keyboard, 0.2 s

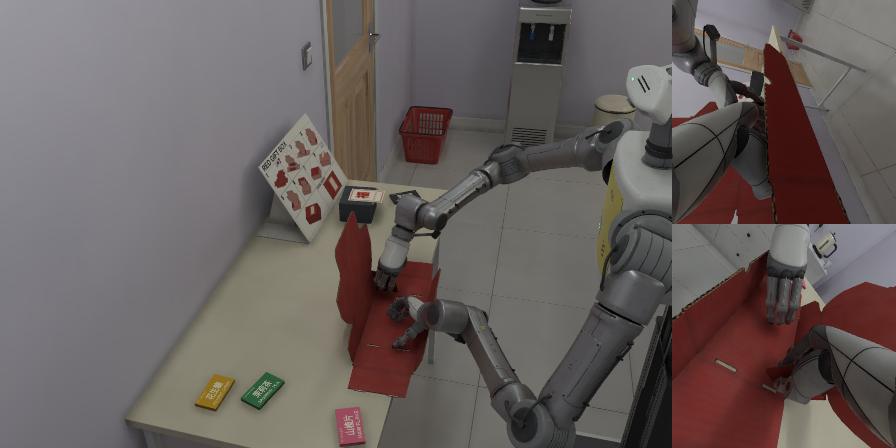R 96 1181 1458, -21 97 13, -41 4 -91, 0, tips 17 43 133, 24 56 135, 4 55 134, -11 54 130. L 108 1196 1289, -60 79 11, -7 9 -99, 79, tips 11 -3 134, 25 -99 135, 6 -99 135, -11 -99 131. Base. Camera 2064, -3 55 83, 100 5 0

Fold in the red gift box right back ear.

R> d1 f5 s4 i1 e3 j4 thumb -1 0 0 ring 0 1 0 L> x3
